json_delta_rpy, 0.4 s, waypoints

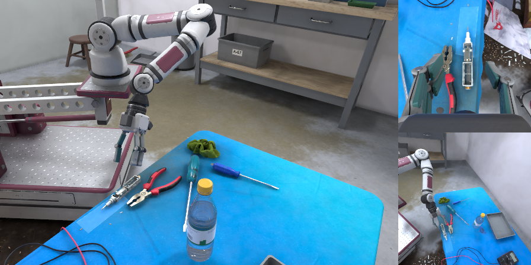R 527 -466 104, -12 -62 -78, -85 47 -24, 70. Camera 727 -1225 680, 3 85 -52, 100 0 6

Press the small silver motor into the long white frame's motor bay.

{"arm": {"position": {"x": 1.9, "y": 4.0, "z": 2.3}, "rotation": {"roll": 0.0, "pitch": 0.0, "yaw": -0.1}}}
